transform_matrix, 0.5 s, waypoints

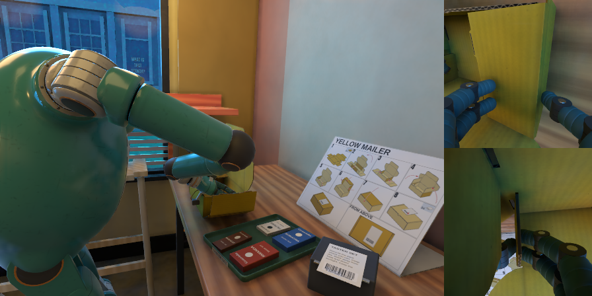R 471 -146 55, 80 -32 -50, 37 93 1, 0, tips 0 -8 145, 12 6 145, -12 6 147. L 511 68 88, 4 -45 -89, 32 85 -41, 51, tips 0 35 145, 12 -34 147, -12 -33 147. Base. Camera -39 -792 401, 56 80 -20, 82 -57 3
right matrix: -0.464 0.375 0.803 0.471 0.193 0.927 -0.321 -0.146 -0.864 0.006 -0.503 0.055; gripper: 0.000; thumb: 0.000 -0.008 0.145; index: 0.012 0.006 0.145; middle: -0.012 0.006 0.147
left matrix: -0.947 0.320 0.038 0.511 0.270 0.853 -0.447 0.068 -0.176 -0.412 -0.894 0.088; gripper: 0.051; thumb: 0.000 0.035 0.145; index: 0.012 -0.034 0.147; middle: -0.012 -0.033 0.147
base: 0.000 0.000 0.000

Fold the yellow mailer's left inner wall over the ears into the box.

right matrix: -0.456 0.374 0.807 0.472 0.189 0.927 -0.323 -0.146 -0.870 0.005 -0.494 0.054; thumb: 0.000 0.020 0.128; index: 0.012 -0.013 0.135; middle: -0.012 -0.017 0.134
left matrix: -0.941 0.317 0.120 0.509 0.284 0.930 -0.233 0.063 -0.185 -0.185 -0.965 0.070; gripper: 0.046; thumb: 0.000 0.036 0.145; index: 0.012 -0.030 0.147; middle: -0.012 -0.026 0.147
